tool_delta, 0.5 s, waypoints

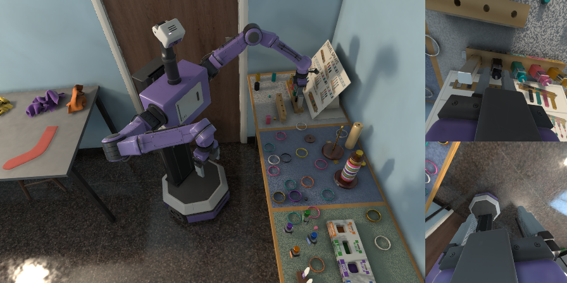R -99 950 670, 0 100 0, -59 0 -81, 94. L 420 1168 1326, 0 100 0, 0 0 100, 29. Base. Camera 1263, -7 77 64, 100 9 0

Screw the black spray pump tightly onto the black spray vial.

R500500500500500500500 L501500500500500412500 B499500500
